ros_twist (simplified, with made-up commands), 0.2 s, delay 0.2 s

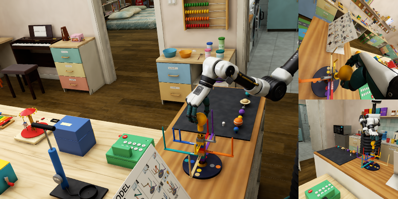R 646 -204 259, 0 0 -100, 99 17 0, 46, tips 16 12 125, 24 73 126, 7 73 126, -10 43 56, -22 42 51. Base. Camera 1170 646 894, -31 -83 -46, -90 41 -13

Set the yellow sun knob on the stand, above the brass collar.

twist: {linear: {x: 0.007, y: 0.003, z: -0.031}, angular: {x: -0.05, y: 0.06, z: 0.00}}
gripper: {position: 0.032}
thumb: {thumb_x: 0.000, thumb_y: 0.000, thumb_z: 0.000}
index: {index_x: 0.000, index_y: 0.000, index_z: 0.000}
middle: {middle_x: 0.000, middle_y: 0.000, middle_z: 0.000}
ring: {ring_x: 0.000, ring_y: 0.000, ring_z: 0.000}
little: {little_x: 0.000, little_y: 0.000, little_z: 0.000}
cmd_vel: {linear: {x: 0.000, y: 0.000}, angular: {z: 0.00}}
